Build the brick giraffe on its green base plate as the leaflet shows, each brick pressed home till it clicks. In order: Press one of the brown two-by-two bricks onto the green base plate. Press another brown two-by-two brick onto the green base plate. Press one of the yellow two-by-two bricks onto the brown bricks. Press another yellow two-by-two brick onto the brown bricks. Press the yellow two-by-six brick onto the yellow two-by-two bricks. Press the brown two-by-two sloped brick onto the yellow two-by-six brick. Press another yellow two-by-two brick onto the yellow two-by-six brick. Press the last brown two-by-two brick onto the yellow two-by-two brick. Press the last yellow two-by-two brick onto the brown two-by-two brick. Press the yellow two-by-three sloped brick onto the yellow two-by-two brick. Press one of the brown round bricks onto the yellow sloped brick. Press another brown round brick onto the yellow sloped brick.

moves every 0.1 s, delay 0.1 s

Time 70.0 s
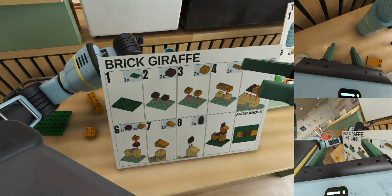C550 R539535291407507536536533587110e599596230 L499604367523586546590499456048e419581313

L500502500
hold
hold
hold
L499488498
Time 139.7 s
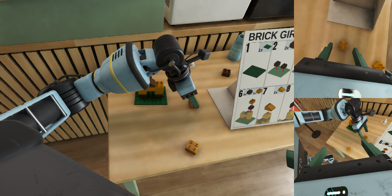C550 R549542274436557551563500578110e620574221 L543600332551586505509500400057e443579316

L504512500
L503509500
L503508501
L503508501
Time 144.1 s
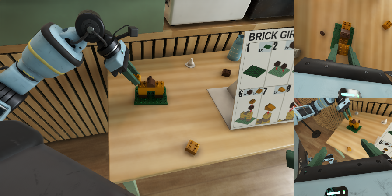C550 R549542274436557551563500578110e621574222 L493588344552586497500497400031e401571311

L512504501494500499500
L506505500496500499500
L502507500
L500505501
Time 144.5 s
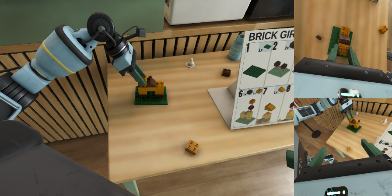C550 R549542274436557551563500578110e620574221 L498590344552585491500490401031e407573313

L500503502
L500504503
L500503503502500500500
L499502501506500500500
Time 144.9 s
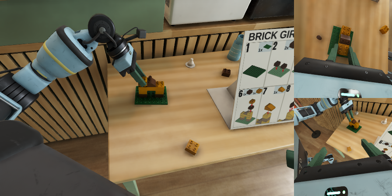C550 R549542274436557551563500578110e620574222 L498591345552585492500490401031e407573313

L499503500509500501500
L499503499510500501500
L500502498508500500500
L499504498501500500500
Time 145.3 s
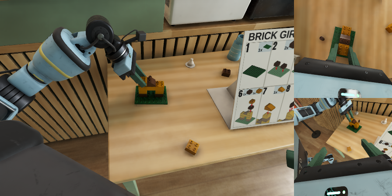C550 R549542274436557551563500578110e620574222 L497591345552585503500503400031e405573312

L499506499496500501500
L499508499496500501500
L499511499
L499511499500500502500
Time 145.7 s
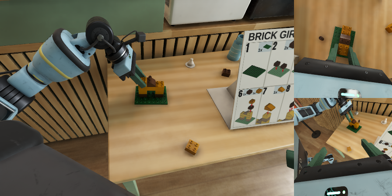C550 R549542274436557551563500578110e620574222 L497592345553585501501501400031e405574312

L499512499500500504500
L499512499499500503500
hold
L499512499499500501500
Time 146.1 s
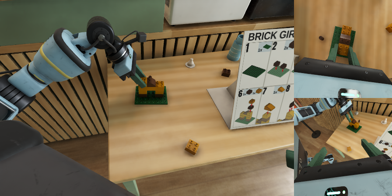C550 R549542274436557551563500578110e620574222 L497592345552586501501501400031e405573312

hold
hold
L500507500500500501500
L500503500500500500517
L500502500
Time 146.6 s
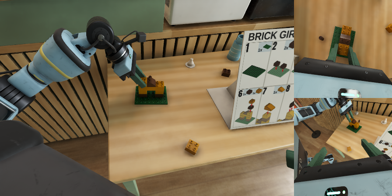C550 R549542274436557551563500578110e620574222 L497592345552585501500501400031e405574312

hold
hold
L499498500
L496490500
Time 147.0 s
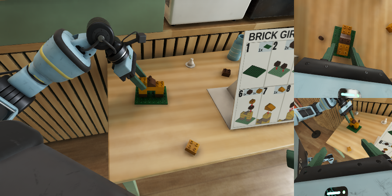C550 R549542274436557551563500578110e620574222 L497592345552585501500501400048e405574312

L491481500
L482473501
L474470503500500500524
L466475506
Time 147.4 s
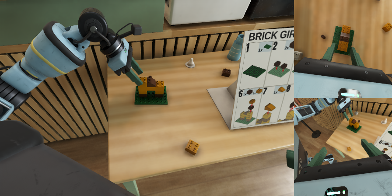C550 R549542274436557551563500578110e620574222 L493585345552585501501501400048e402570312

L461484507499500500500
L459486508
L463486507
L478491504
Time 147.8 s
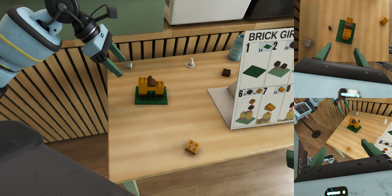C550 R549542274436557551563500578110e620574221 L477576348552585501501501400072e392564308

L493497501
hold
hold
hold
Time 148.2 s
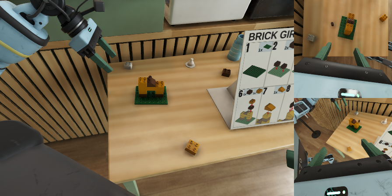C550 R549542274436557551563500578110e620574221 L471573349552585501501500400072e388562306

B500499499
B504496491
B509490476
B515482459
B520476446
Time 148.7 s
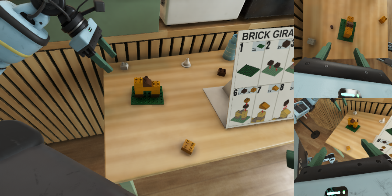C550 R549542274436557552563500578110e621574222 L471573349553585501501501400072e389562307

L502500500 B523472438
B524471434
B523472436
B520475444
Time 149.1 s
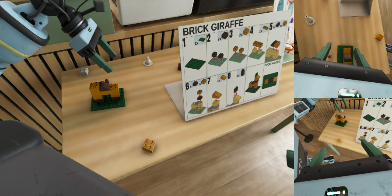C550 R549542274436557551563500578110e620574221 L471574349552585501501500400072e388562306

B516481456
B511488470
B505495487
L498500500
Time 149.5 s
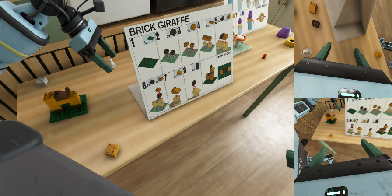C550 R549542274436557551563500578110e620574222 L471573349552585501501500400072e387562306

hold
hold
hold
hold
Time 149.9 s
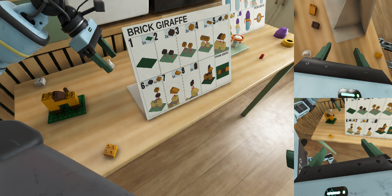C550 R549542274436557551563500578110e621574222 L471573349552585501501500400072e388562307

hold
hold
L510507516500502499500
L521514532500504497500
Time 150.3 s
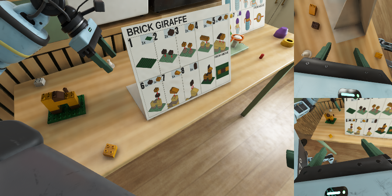C550 R549542274436557551563500578110e620574222 L471574350552585501500501400072e388562307

L524516539500504496500
L523514540500503496500
L523515539500502495500
L523517539500500495500
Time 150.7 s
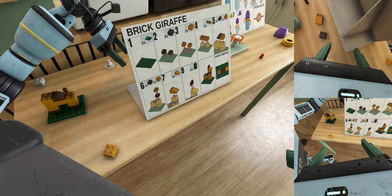C550 R549542274436557551563500578110e620574222 L482580366557582497495500400072e402566314

L521516540500499495500
L518516540500498495500
L512519536
L506522529501499498500
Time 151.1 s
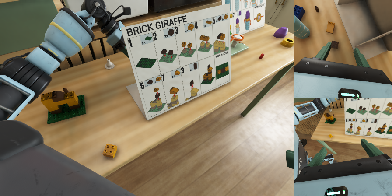C550 R549542274436557551563500578110e620574222 L490588383563577496496499400072e418566319

L502514516
L500505506
hold
hold
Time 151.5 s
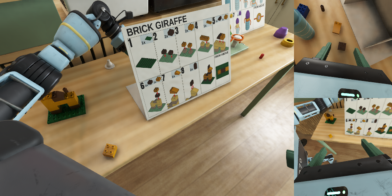C550 R549542274436557551563500578110e620574222 L491593389564577497496500400072e426564321

hold
L506513500500500500476
L512524499
L512524499
